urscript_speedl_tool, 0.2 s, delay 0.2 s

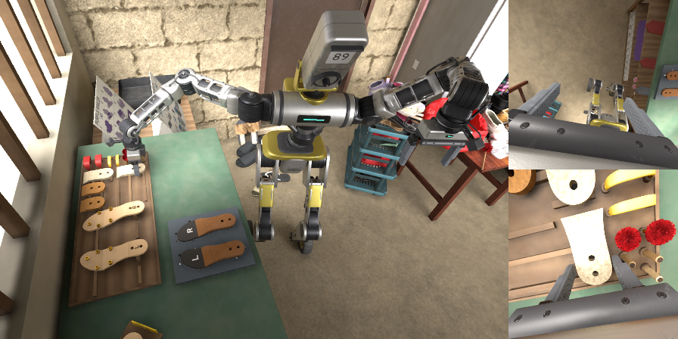R -439 976 911, -8 100 -3, -30 0 95, 64. L 496 557 591, 0 100 0, -100 0 -4, 110. Base. Camera 1787, 5 72 69, 100 -6 0

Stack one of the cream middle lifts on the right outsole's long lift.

speedl(in_tool([0.000, 0.000, 0.000, 0.00, 0.00, 0.00]), a=5) # right
rq_move(135) # right
speedl(in_tool([0.000, 0.000, 0.000, 0.00, 0.00, 0.00]), a=5) # left
rq_move(0) # left
set_base([0.000, 0.000, 0.00])
